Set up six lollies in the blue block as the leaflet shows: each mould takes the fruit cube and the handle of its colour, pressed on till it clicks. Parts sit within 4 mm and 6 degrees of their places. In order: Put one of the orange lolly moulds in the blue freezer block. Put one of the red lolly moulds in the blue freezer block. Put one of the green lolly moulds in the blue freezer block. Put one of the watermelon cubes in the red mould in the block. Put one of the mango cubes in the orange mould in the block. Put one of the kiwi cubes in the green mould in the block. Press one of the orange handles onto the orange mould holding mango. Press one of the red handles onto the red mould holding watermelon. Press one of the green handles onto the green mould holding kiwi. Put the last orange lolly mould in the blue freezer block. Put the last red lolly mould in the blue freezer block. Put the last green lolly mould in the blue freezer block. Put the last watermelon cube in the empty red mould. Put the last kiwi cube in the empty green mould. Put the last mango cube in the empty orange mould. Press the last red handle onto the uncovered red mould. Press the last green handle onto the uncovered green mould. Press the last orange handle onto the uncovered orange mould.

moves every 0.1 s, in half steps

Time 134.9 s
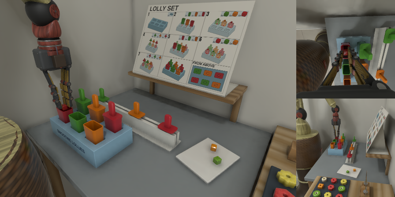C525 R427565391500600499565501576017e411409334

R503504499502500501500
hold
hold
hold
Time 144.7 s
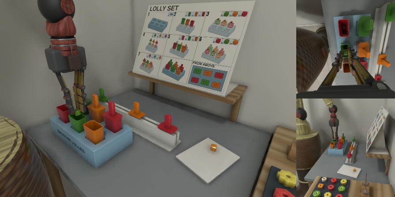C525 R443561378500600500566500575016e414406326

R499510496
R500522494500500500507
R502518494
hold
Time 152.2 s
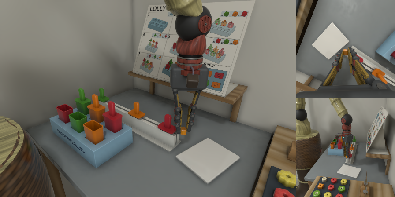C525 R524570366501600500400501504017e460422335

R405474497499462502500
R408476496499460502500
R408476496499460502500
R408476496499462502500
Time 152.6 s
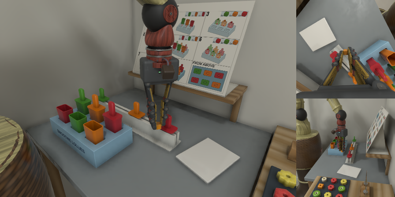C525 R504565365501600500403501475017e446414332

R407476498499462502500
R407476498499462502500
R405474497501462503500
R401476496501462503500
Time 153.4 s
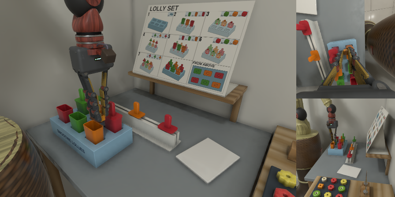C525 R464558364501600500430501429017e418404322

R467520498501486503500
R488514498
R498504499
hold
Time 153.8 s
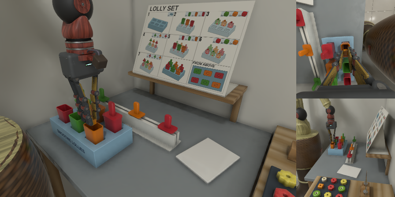C525 R459561364501600500434500424017e418404323

hold
hold
hold
R503498499
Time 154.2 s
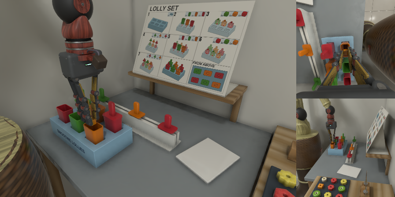C525 R459561364500600500434500425017e418404323

hold
hold
R501498496
hold
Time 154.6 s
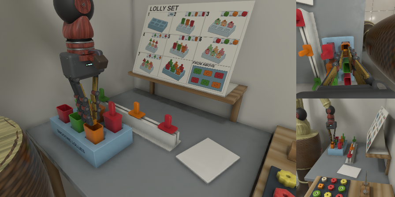C525 R459561364500600500434500425017e419405323

hold
R498510499
R498522499499498502507
R498518499
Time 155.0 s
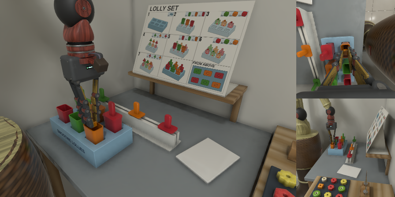C525 R459564364500600500435500424017e421406325

R501504498500500500500
hold
hold
hold
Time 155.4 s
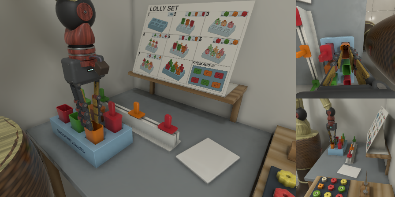C525 R459565364500600500435500424024e421406325

hold
hold
R507476498
R518456496
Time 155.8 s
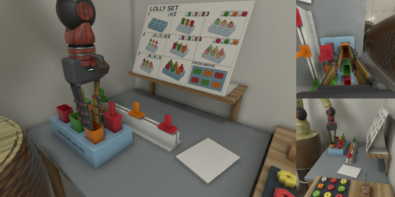C525 R460563364500600500435500424024e420405324

R554452492
R587462489
R608478495
R616488502
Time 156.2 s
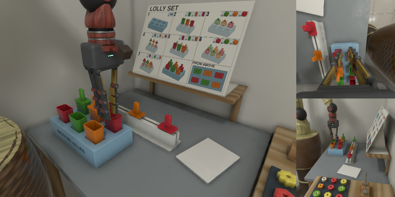C525 R476556363499600500435500424024e424404323

R614494510
R609492521
R604492536
R600496547
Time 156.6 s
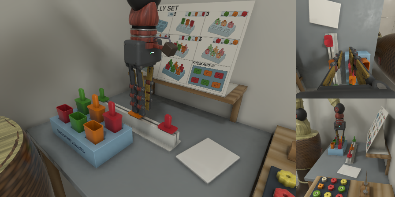C525 R499555368499600500435499424024e439408330

R592508551
R578522548
R550530531
R522528515
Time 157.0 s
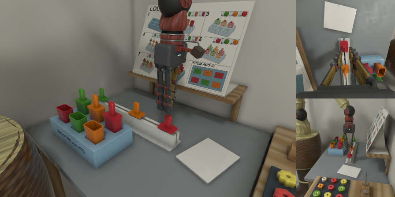C525 R516559378499600499435499424024e452416338

R501516503
hold
hold
hold
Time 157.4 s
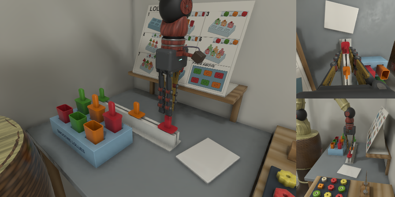C525 R516561378500600500435500424024e453417339

R500498500
hold
R498504499
R496516501
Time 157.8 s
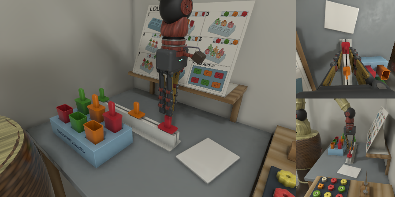C525 R516562378500600500435500424024e453417339

R496532501
R497544501
R498548499
R498542499
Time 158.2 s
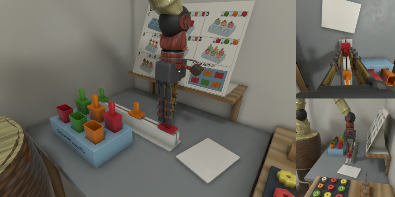C525 R516571378499600500435499424024e457422342

R499528497
R497516497
R496506499
hold
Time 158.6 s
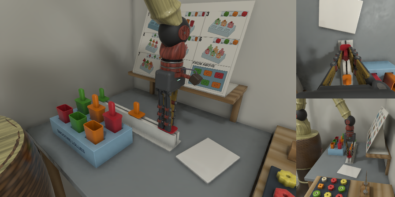C525 R516576378500600500435500424024e460425343

hold
R498498499500500500490
R498498499500500500490
R498498499500502500490
hold
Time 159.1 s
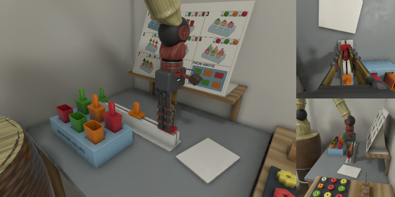C525 R516576378500600500434500425020e460425343

R498498499500500500484
hold
hold
hold
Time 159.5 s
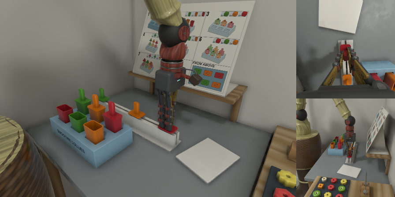C525 R516576378499600500434500424013e460425343

hold
hold
hold
hold
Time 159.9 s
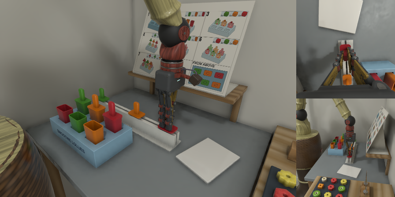C525 R516576378499600500434500424012e460425343

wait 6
R496496499
hold
R496496501
hold
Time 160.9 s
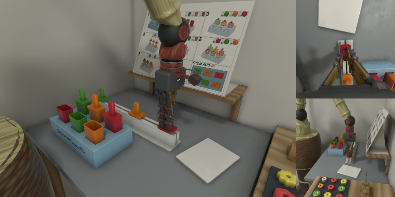C525 R516576378499600500434500424012e460425343

R498496499
R499492497
R498478499
R498458499
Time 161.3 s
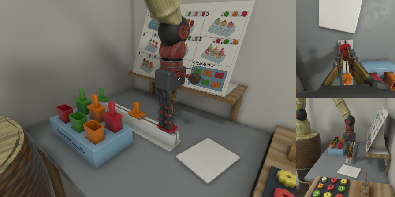C525 R516575378500600500434500424012e459424342

R496432499
R494412498
R489398500
R482394502
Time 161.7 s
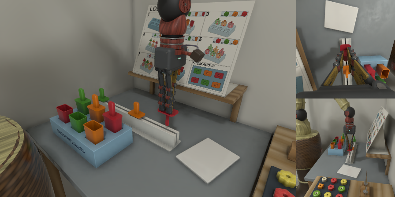C525 R515558378500600500434500424012e450415337

R464398504
R447406506
R426424509
R410442512
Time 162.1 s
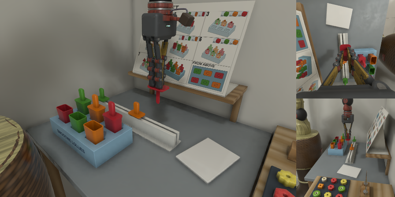C525 R505539380500600500434500424012e436406331

R399464514
R396480517500498500500
R394492517
R392496516
